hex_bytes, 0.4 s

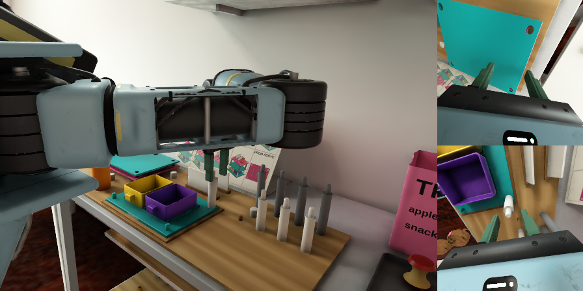R 8 295 714, 1 100 -1, 64 0 77, 46. L -367 331 1087, 28 94 -21, -72 35 60, 66. Base. Camera 417, 1 29 96, 100 -5 0

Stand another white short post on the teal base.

31D8807627F781D7FF9BD80080080080080080066C800800800
